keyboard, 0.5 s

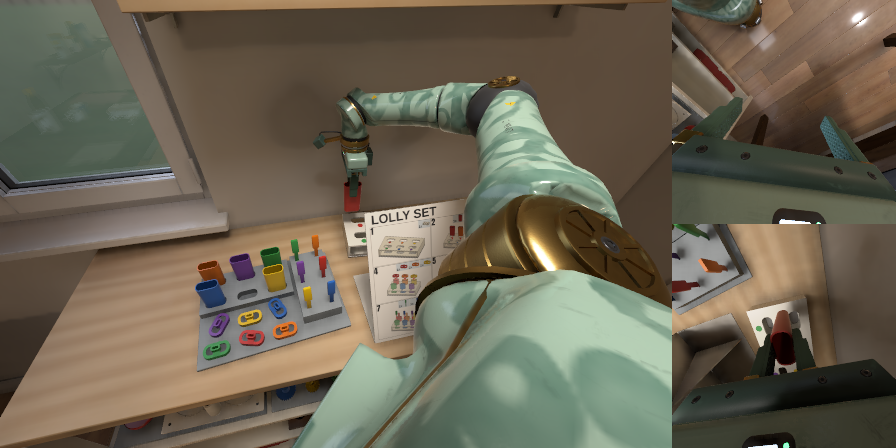R 44 427 603, 0 100 0, -12 1 99, 24. L -470 617 -275, 0 100 0, -58 0 -81, 110. Base. Head -54 43. Camera 1416, 0 68 73, 100 0 0

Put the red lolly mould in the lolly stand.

R> d21 f36 w17 x24
